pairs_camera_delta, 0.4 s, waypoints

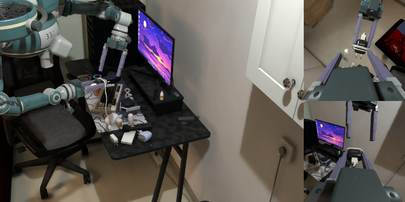R -232 -74 1720, 69 -24 68, 72 31 -62, 41. L -181 -128 1721, -27 96 9, -90 -28 32, 76. Camera 2156, 3 -84 -54

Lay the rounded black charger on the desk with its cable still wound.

R: position x=+0 y=+0 z=+0 rotation rx=+0.1 ry=+0.0 rz=+0.0 grip=-9 | L: position x=-9 y=-1 z=+18 rotation rx=-11.6 ry=+16.3 rz=+8.2
